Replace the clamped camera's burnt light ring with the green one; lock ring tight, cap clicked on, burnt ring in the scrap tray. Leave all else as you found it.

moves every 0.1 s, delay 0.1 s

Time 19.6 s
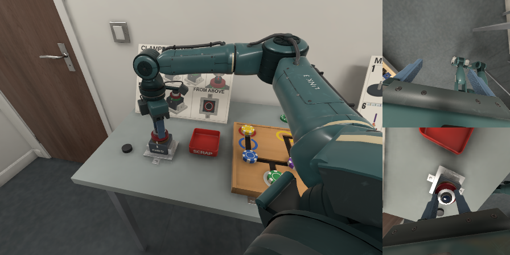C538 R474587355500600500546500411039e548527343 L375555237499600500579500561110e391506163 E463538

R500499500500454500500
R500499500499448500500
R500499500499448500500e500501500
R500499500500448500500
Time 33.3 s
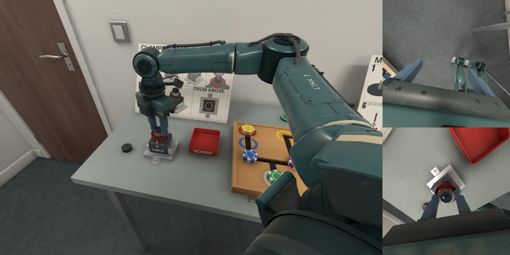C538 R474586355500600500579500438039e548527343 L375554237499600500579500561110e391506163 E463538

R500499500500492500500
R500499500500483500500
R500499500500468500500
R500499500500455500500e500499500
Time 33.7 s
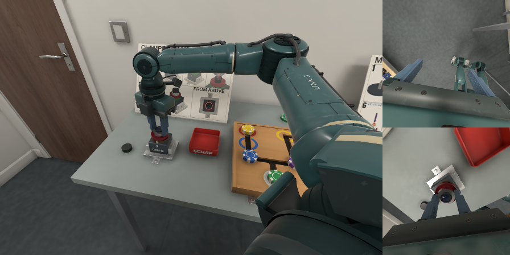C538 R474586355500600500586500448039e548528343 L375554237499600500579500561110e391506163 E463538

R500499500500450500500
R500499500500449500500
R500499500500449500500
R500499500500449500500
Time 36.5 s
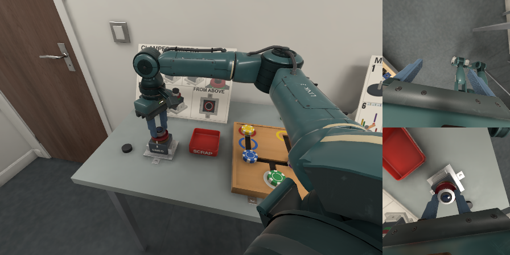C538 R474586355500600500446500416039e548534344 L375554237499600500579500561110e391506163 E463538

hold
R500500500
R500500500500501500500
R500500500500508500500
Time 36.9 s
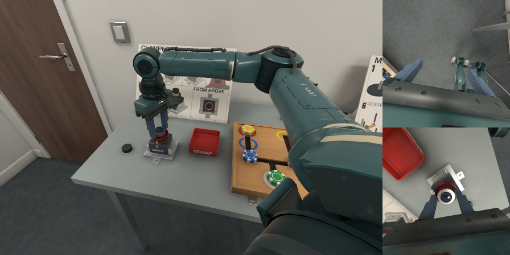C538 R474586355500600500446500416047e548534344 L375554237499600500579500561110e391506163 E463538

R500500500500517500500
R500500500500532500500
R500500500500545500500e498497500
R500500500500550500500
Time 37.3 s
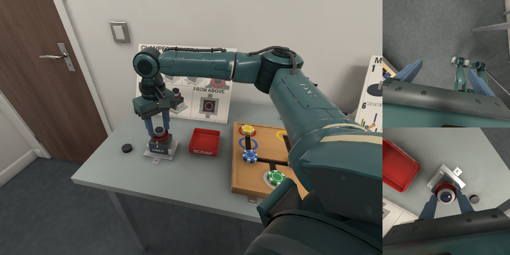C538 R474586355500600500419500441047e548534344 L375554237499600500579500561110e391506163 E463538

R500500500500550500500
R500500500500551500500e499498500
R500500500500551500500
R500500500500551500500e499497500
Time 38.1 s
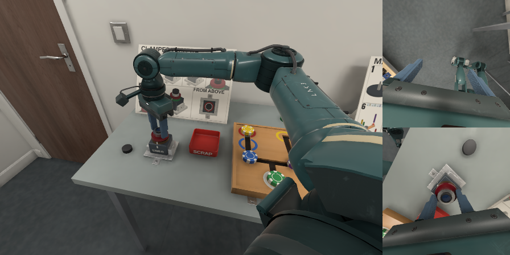C538 R474587355500600500440500580047e548533344 L375555237499600500579500561110e391506163 E463538

R500499500500550500500
R500500500500550500500
R500500500500551500500e499498500
R500500500500552500500
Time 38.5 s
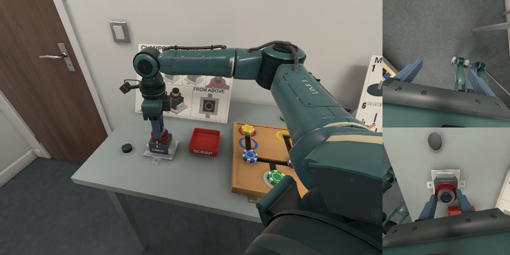C538 R474586355500600500502500600047e548531344 L375554237499600500579500561110e391506163 E463538

R500500500500551500500e500494499
R500501500500551500500
R500500500500550500500
R500500500500551500500
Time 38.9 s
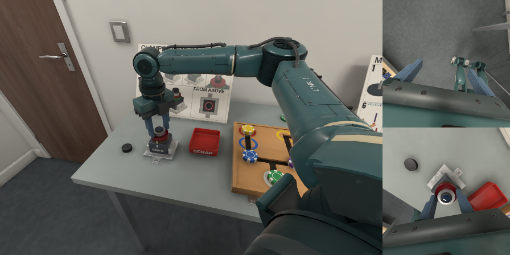C538 R474586355500600500572500569047e548529344 L375554237499600500579500561110e391506163 E463538

R500500500500551500500
R500500500500551500500e500494499
R500500500500551500500
R500499500500551500500
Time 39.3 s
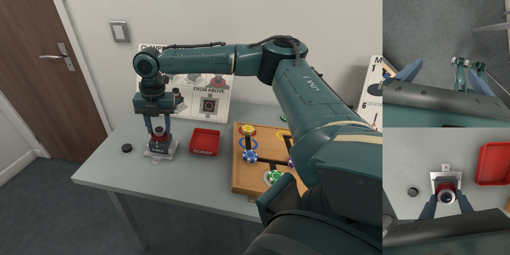C538 R474586355500600500599500489047e548528344 L375554237499600500579500561110e391506163 E463538

R500500500500547500500
R500500500500529500500
hold
hold
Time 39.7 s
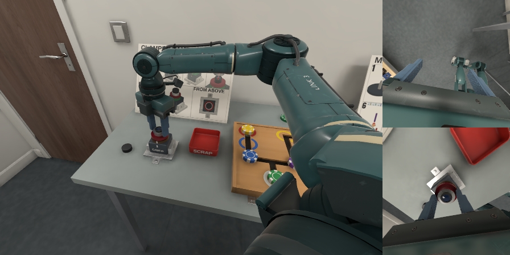C538 R474586355500600500579500438047e548528343 L375554237499600500579500561110e391506163 E463538

R500500500500500500480
hold
hold
hold
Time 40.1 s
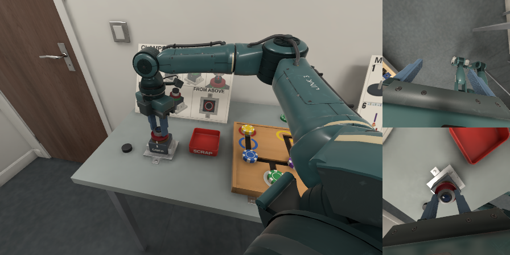C538 R474586355500600500579500438039e548528343 L375554237499600500579500561110e391506163 E463538

R500500500500499500500
R500500500500492500500
R500499500500483500500
R500499500500469500500e500499500
R500499500500456500500
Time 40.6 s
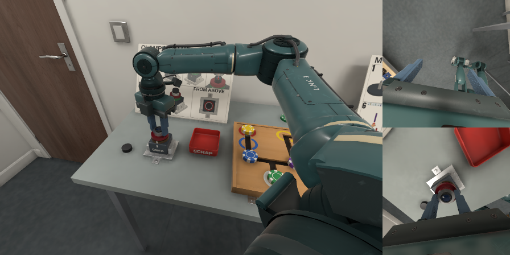C538 R474586355500600500586500449039e548528344 L375554237499600500579500561110e391506163 E463538

R500499500500450500500
R500499500500449500500e500501500
R500499500500449500500
R500499500500449500500
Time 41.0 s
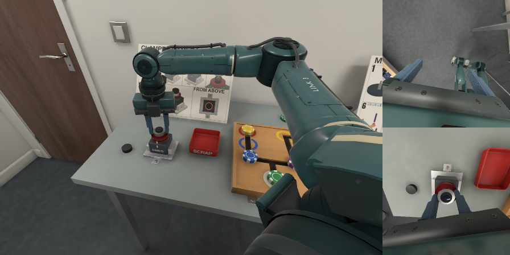C538 R474586355500600500598500518039e548529344 L375554236499600500579500561110e391506163 E463538

R500499500500449500500e501500500
R500499500500448500500
R500499500500449500500
R500499500499449500500
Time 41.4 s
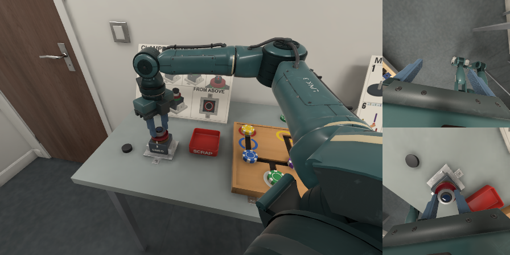C538 R474586355500600500558500582039e548530344 L375554237499600500579500561110e391506163 E463538

R500499500499449500500e500500500
R499499500500449500500
R499499500500449500500
R500499500500449500500
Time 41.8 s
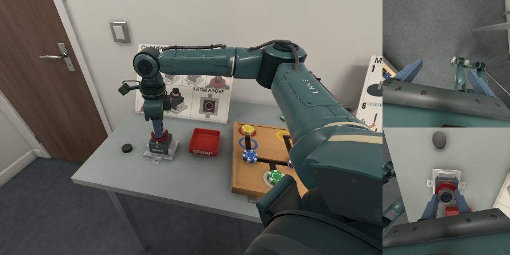C538 R474586355500600500483500599039e548531344 L375554237499600500579500561110e391506163 E463538

R500499500500449500500e500500500
R500499500500449500500
R500499500500448499500
R500500500500449499500
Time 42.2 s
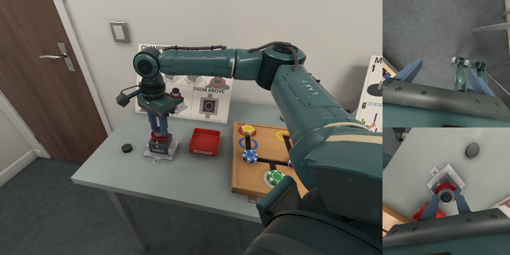C538 R474586355499600500425499566039e548532344 L375554237499600500579500561110e391506163 E463538

R499500500499450500500e499500500
R500500500499449500500
R500500500500448500500
R500500500500449500500
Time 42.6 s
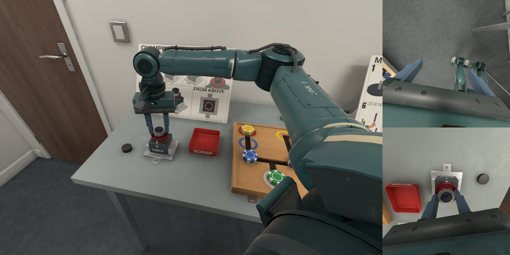C538 R474586355500600500400500494039e548533344 L375554237499600500579500561110e391506163 E463538

R500500500500449500500e500500500
R500500500500453500500
R500498500500471500500
R500497500
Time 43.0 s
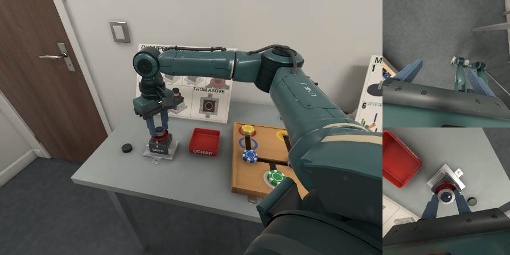C538 R474586355500600500439500421039e548534344 L375554237499600500579500561110e391506163 E463538

hold
R500500500500500500500
hold
hold
R500490500
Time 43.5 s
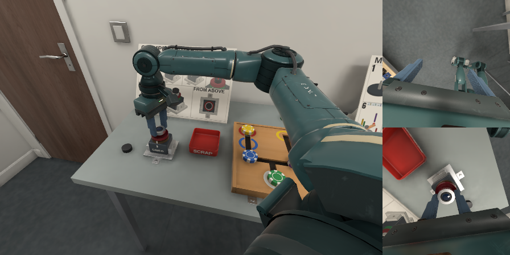C538 R474585355500600500446500416039e548534344 L375554237499600500579500561110e391506163 E463538

R499480499500501500500
R494479493500505500500
R487484487500510500500
R479494478500516500500e480493500
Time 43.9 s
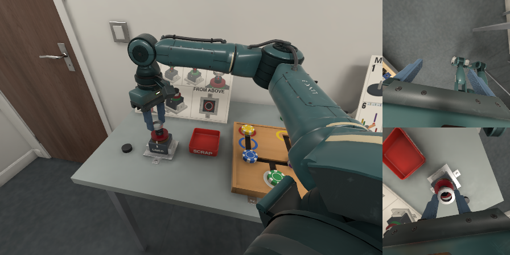C538 R472578353500600500442500419039e547531344 L375554237499600500579500561110e391506163 E463538

R472501471500522500500e474493499
R470506469500524500500e471495498
R472509470500525500500
R477513475500525500500
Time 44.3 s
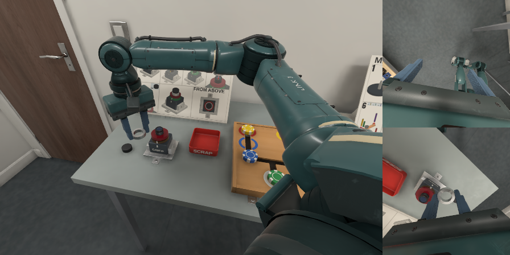C538 R460579341500600500419500442039e537528344 L375554237499600500579500561110e391506163 E463538

R482520481500525500500
R488529487500524500500
R493535493500524501500
R497537496500522501500
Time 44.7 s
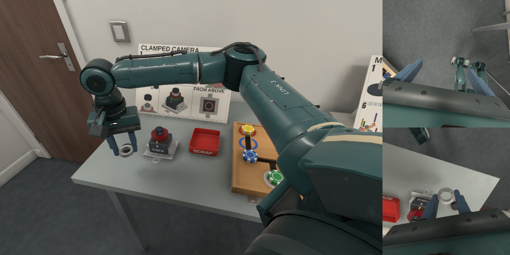C538 R453589334500600500403500476039e528531343 L375554237499600500579500561110e391506163 E463538

R500534499500519500500e499513501
R500526500500514500500e498507500
R500519500500510500500e499507500
R500513500
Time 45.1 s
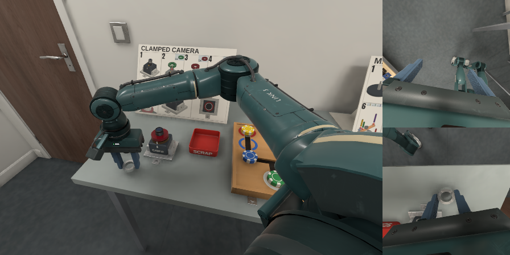C538 R453603333500600500400500502039e526537343 L375555237499600500579500561110e391506163 E463538

R500509500500501500517
R500505500
R500502500
hold
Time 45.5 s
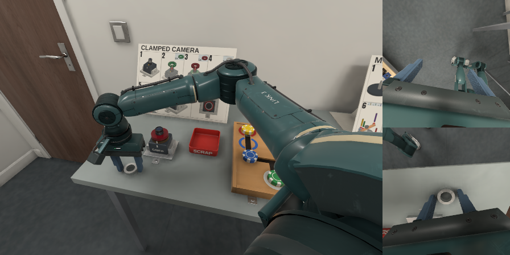C538 R453606333500600500400500505056e526540343 L375554237499600500579500561110e391506163 E463538

hold
hold
R500489500500502500516
R500476500500504500500
R500464501500505500500
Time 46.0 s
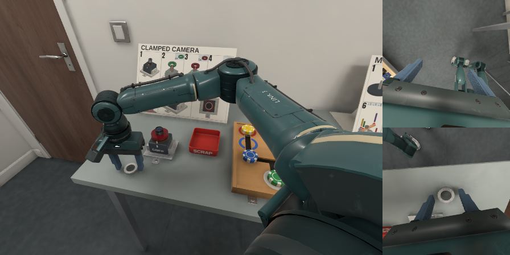C538 R453603333500600500400500507064e526539343 L375554237499600500579500561110e391506163 E463538

R502456502500507500500e504477499
R508454508500508500500
R515459516500509500500
R524471526500509500500
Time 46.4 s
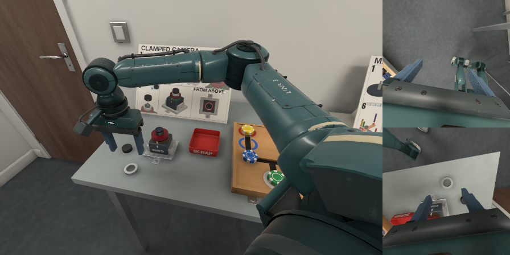C538 R455585336500600500401500517072e529531343 L375554237499600500579500561110e391506163 E463538

R530483532500508500500
R533491534500508499500e531497501
R531496533500507499500e528498500
R523506525500505500500
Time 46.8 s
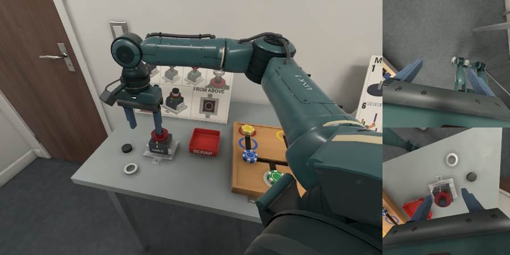C538 R468577349500600500405500530072e541528344 L375554237499600500579500561110e391506163 E463538

R515516516500503500500
R508522507
R502523502
R500520500
